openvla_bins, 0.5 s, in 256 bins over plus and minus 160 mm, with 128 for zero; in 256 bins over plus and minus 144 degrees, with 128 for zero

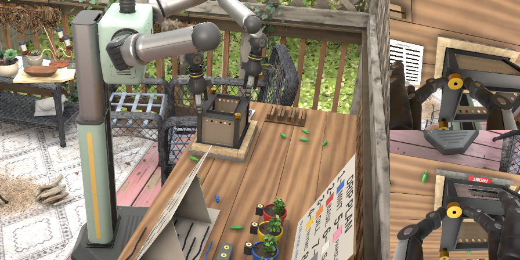R 22 -95 2104, 11 83 55, 4 -56 83, 26, tips 0 -23 145, 23 78 145, 0 21 147, -23 78 145. L 240 -169 2253, -14 91 38, -16 36 -92, 25, tips 0 24 145, 23 -88 141, 0 -19 145, -23 -78 145. Base. Camera 1113, 2 -88 -47

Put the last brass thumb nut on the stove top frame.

127 128 128 122 85 99 59 128 127 128 128 135 124 128 128 128 128 135 124 127 128 128 135 80 108 53 128 128 128 128 127 127 128 127 128 128 126 127 128 128 128
